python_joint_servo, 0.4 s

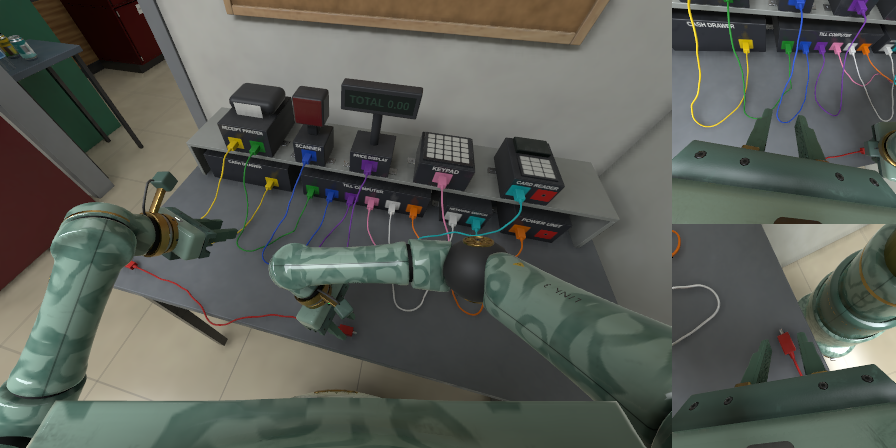R joints 57 -2 -96 81 119 -139 -102, 283 -19 44, -23 -45 -86, -89 45 0, 37. L joints 3 29 -1 132 71 -96 22, 430 232 198, 59 -37 -72, -53 -85 0, 33. Torso joints 400. Base. Head 0 53. Camera 120 0 629, 60 0 -80, 0 -100 0
right.servo_j([0.993, -0.026, -1.674, 1.405, 2.073, -2.424, -1.775])
right.gripper.move(0.037)
left.servo_j([0.049, 0.512, -0.012, 2.299, 1.241, -1.677, 0.381])
left.gripper.move(0.033)
torso.move(0.400)
base.move(0.000, 0.000, 0.000)
head.move(0.001, 0.926)

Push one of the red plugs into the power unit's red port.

right.servo_j([0.919, -0.029, -1.649, 1.350, 1.947, -2.387, -1.849])
